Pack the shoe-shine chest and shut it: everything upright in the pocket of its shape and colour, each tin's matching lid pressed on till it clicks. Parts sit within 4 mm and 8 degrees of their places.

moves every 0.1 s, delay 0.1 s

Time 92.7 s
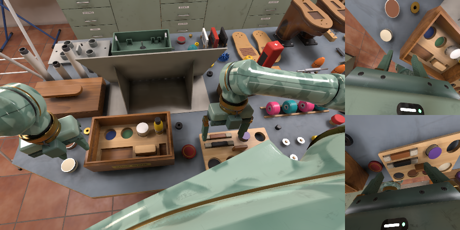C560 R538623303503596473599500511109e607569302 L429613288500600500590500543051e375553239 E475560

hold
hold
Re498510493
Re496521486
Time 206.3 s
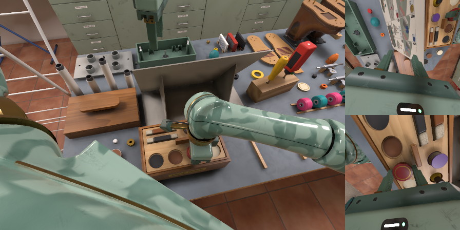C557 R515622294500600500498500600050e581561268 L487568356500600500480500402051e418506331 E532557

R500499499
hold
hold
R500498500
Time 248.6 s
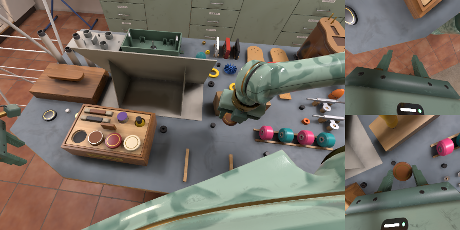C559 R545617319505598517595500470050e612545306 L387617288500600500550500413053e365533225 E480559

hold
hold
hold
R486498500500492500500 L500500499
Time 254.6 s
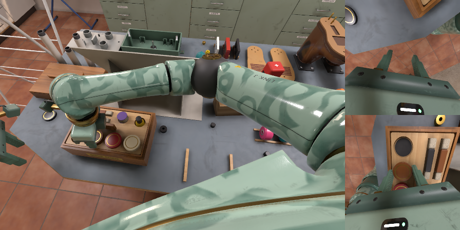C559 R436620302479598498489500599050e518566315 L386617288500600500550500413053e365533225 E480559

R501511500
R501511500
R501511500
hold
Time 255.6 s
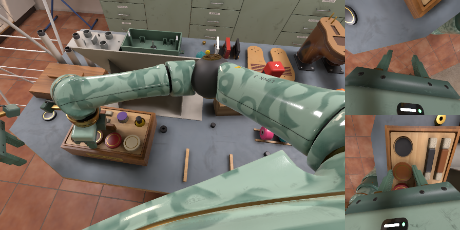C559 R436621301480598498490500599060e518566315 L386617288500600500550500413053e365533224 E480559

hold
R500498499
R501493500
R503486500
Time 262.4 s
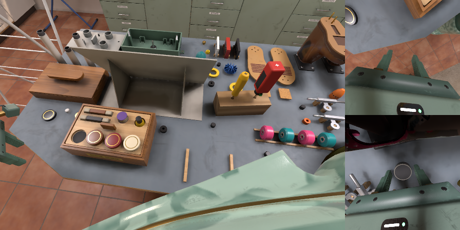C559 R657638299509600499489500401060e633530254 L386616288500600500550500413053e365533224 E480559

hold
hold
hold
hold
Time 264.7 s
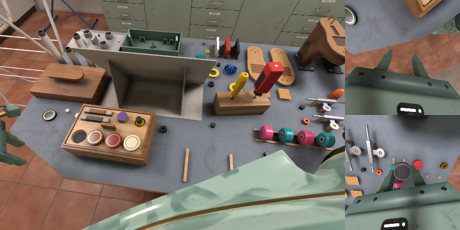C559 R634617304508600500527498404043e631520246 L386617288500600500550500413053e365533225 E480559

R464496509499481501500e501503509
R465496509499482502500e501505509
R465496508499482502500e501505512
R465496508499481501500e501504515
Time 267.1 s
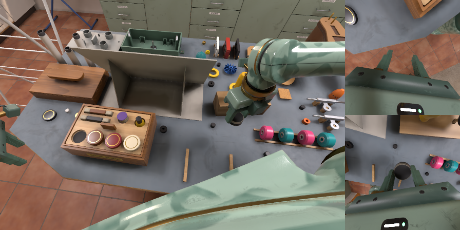C559 R542608313498600500591502541043e612544306 L386617288500600500550500413053e365533225 E480559

R466496493500481501500
R465496493501482501500
R466496491501482502500
R466496491500481502500
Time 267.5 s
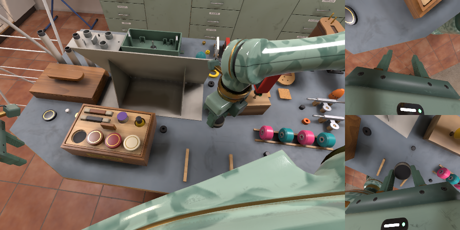C559 R526607310497600499576503565043e599548317 L386617288500600500550500413053e365533225 E480559

R466496490500481501500
R466496489501482501500
R466496489501482502500
R466496489500481502500
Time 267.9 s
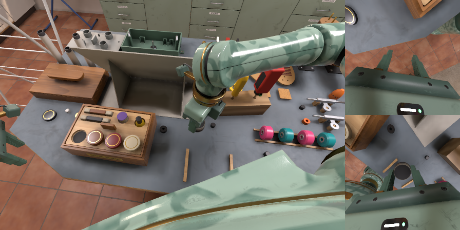C559 R511605306495600499555504584043e582551325 L386617288500600500550500413053e365533225 E480559

R466496488500481502500
R466496488501482502500
R466496488501482502500
R466496488501481502500
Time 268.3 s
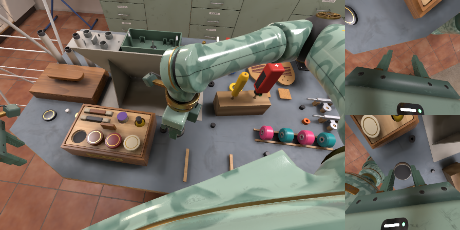C559 R496604301494600498529504596043e564552329 L386617288500600500550500413053e365533225 E480559

R466496488501481502500e461506501
R466496488501481502500e462506499
R466496488502482502500e463505498
R466496488502482502500e464504496
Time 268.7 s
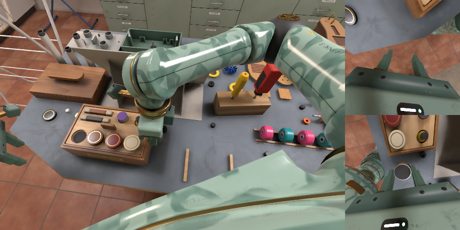C559 R481602295492600497500503600043e547554329 L386617288500600500550500413053e365533225 E480559

R468496489501483502500e467504494
R472496490501484502500e472503493
R480497493501489502500e481502495
R488498495501493501500e487502496
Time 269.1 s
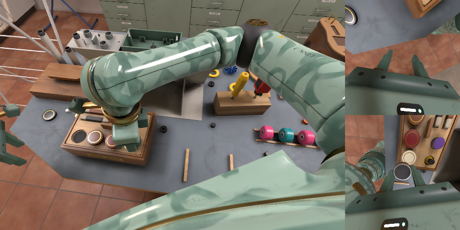C559 R468601291491600497475501597043e535555326 L386617288500600500550500413053e365533225 E480559

R495499498
hold
R500500500
hold
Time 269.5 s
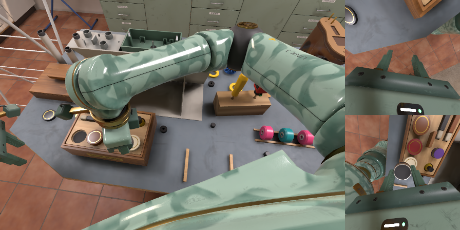C559 R466601290491600497471500596043e534555326 L386617288500600500550500413053e365533225 E480559

E502500
E519500
E547500
E576500
E590500
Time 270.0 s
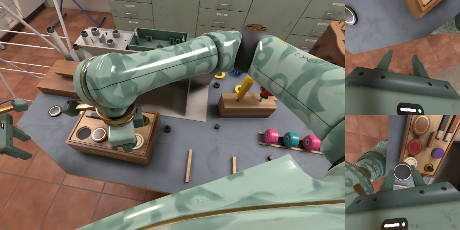C559 R472601293490600498482500598043e544555321 L393617300500600500540500408053e365533240 E486559

E581500
E553500
hold
hold
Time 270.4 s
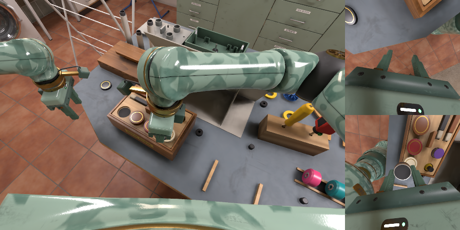C559 R493601298490600501514500599043e569555303 L420617330500600500509500400053e374533281 E505559

hold
hold
hold
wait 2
B502506494
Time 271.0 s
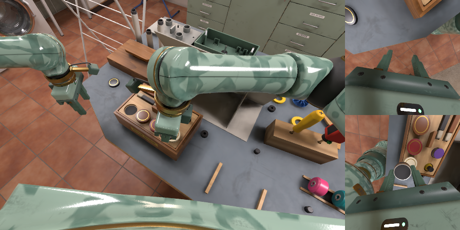C559 R494601298490600501516500599043e571555301 L422617331500600500508500400053e375533283 E506559

B505517483
B509529472
B513539462
B516547454
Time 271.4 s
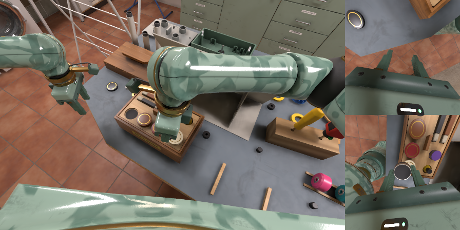C559 R494601298490599502516500599043e570555302 L422617331500600500508500400053e374533284 E506559

R500500500 B518553448
B520556444
L500500500 B520556443
B519554446
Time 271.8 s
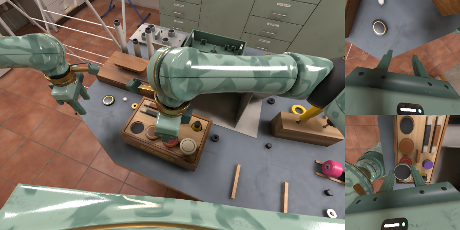C559 R494601298490600501516500599043e571555301 L422617331500600500508500400053e375533283 E506559

B517550450
B515544457
B512534466
B508523477
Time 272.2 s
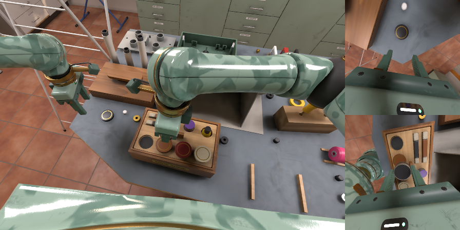C559 R494601298491600501516500599043e571555301 L422617331500600500507500400053e375533283 E506559

B503511489
hold
hold
hold
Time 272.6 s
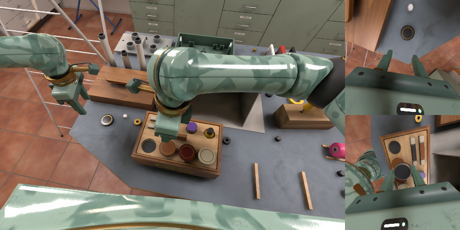C559 R494601298490600502516500599043e570555302 L422617331500600500507500400053e374533284 E506559

hold
hold
hold
R499500499500498500500 L503503498500500500503
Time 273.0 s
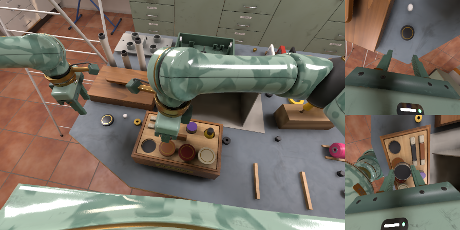C559 R494601298490600501516500599043e571555301 L422617331500600500508500400053e375533283 E506559

R497502499500495500500 L507508498500500500508
R494505499500491500500 L513515497500501500500
R492506498500486500500 L519521495500502500506
R490507498500484500500 L521525494
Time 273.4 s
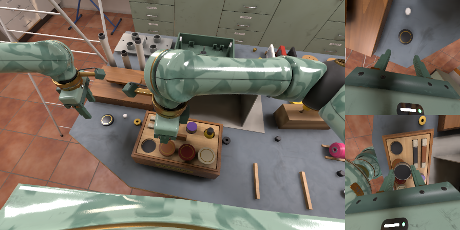C559 R492603298490600500502500600043e568558301 L427623330500600500506500400067e378536287 E506559

R489508498501483500500 L518527494
R488508497501482500500 L511523496
R489508497500482500500e486513496 L504516499
R489508497500482500500e486514495 L501508500
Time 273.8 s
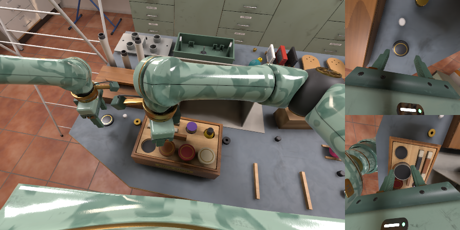C559 R487606297491600497475500597043e563563300 L433634329500600500506500400067e382541292 E506559

R489508498500482500500
R488508498501482500500 L500500499
R489509497500482500500
R490510498500483501500 L500500499500501500500
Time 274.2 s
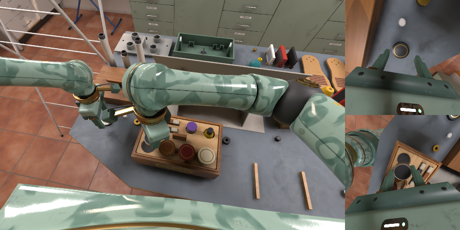C559 R482611296493600495450501586043e557567298 L433634329500600500506500400067e382541292 E506559

R491511498500486501500 L500499500
R495513499501491500500
R498515499501496500500
R499509499
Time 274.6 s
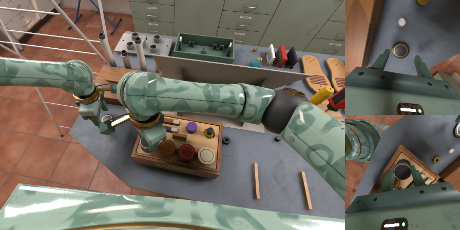C559 R479616296493600494437500578043e554572295 L433634329500600500505500400067e382541292 E506559

hold
R500500500
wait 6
R500501500499499500500
R500502500
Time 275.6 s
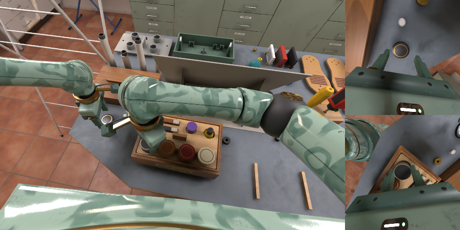C559 R479618296493600494437500578043e554573295 L433634329500600500505500400067e382541292 E506559

R500503500e499506497
R500504500
R500504500
R500504500
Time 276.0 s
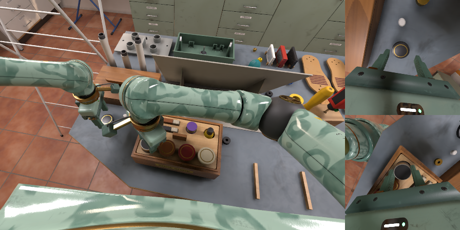C559 R479619296493600493437501578043e554575294 L433634329500600500505500400067e382541292 E506559

R500505499
R500504499
R500503500
R500503500
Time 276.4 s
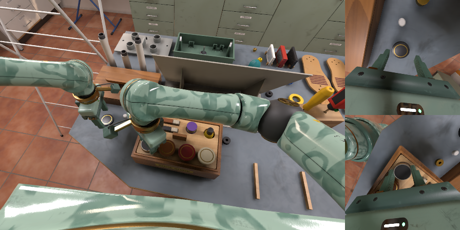C559 R479621296493600493437500577043e554576293 L433634329500600500505500400067e382541292 E506559

hold
hold
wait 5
L500500500
L502505503
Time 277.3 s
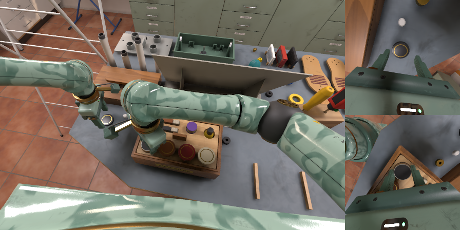C559 R479622296493600494437500578043e554576293 L433634329500600500505500400067e382541292 E506559

L503511505
L502514504
L500513501
L500508500
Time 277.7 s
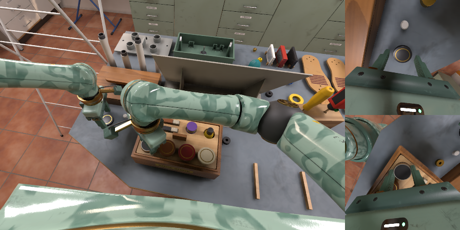C559 R479622296493600494437500578043e554576293 L433640330500600500505500400067e385544294 E506559

hold
hold
L500499500500500500472
hold
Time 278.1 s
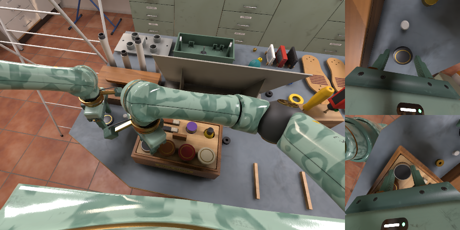C559 R479622296493600494437500578043e554576293 L434640330500600500505500400050e385544294 E506559

hold
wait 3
R500500499500500500510
R500500499500500500508
hold
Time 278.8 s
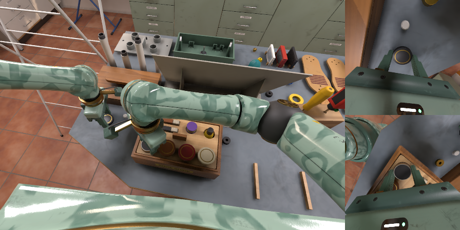C559 R479622296493600494437500578052e554576293 L433640330500600500505500400050e385544294 E506559

hold
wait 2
R500496500 L500496499
R500491500 L500490499
R502482501 L501480499
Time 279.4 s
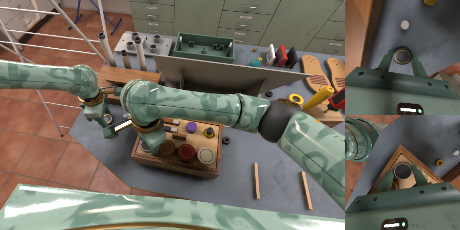C559 R479620296493600494437500578051e554575293 L433639330500600500505500400050e384543293 E506559

R505471501 L503468498
R513469501500501500500 L509461494
R523477500500503499500 L518461488
R535488499500504499500e531491503 L527467482
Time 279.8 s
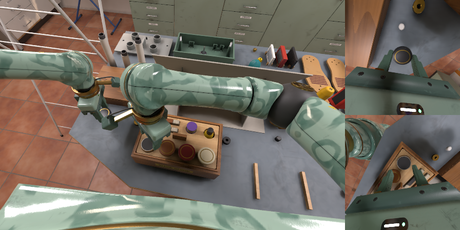C559 R485608296493600494439500579051e560566298 L438623328500600500505500400050e382536292 E506559

R545497498500505498500e541498497 L536475476
R550503498500506498500 L541482473
R551504498500506498500 L542484472e527486521
R552505497500506498500 L542484471500500501500e529486522
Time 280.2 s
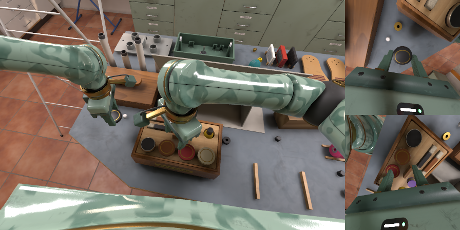C559 R505608296494600495445501584051e579565296 L455614317500600500505500400050e390530299 E506559

R552504497500506498500 L541484471e535488522
R552504497501507498500 L542485472
R551505497501507498500 L541485473
R551505498500506498500e544498467 L537487476
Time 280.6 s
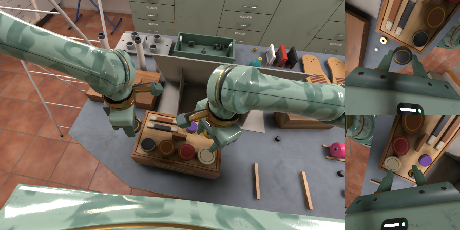C559 R527610295496600497454501589051e600564286 L473607304499600500505500400050e406524308 E506559

R551504497500506498500e541497464 L530492480500500500500
R551504497501506498500e539494461 L520500486
R550504497501506498500e537492460 L510509492
R550504497500506498500 L504510497
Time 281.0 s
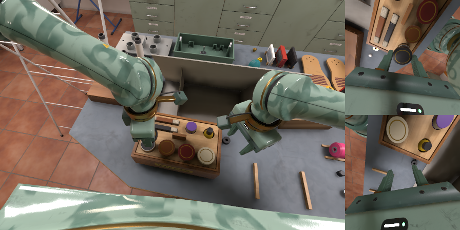C559 R549612294498600499462500593051e618562269 L483607298499600500505500400050e417524312 E506559

R550504498500507499500 L501506500
R549503498501506499500
R545503497501505498500 L499500500
R535503498501505498500
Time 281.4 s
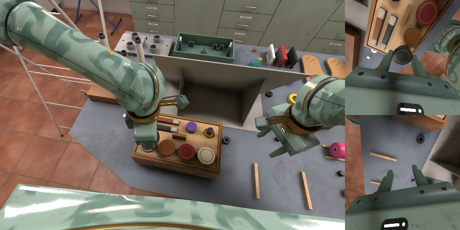C559 R571613293499600499471500596051e629555252 L483609298500600500505500400050e417525313 E506559

R523502499
R512500500
R505499500500501500500
hold
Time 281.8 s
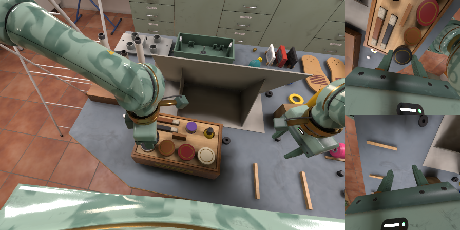C559 R577614293500600500474500596051e632552246 L483609298500600500505500400050e417525312 E506559

hold
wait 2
L498503499
L496508498
L494513497
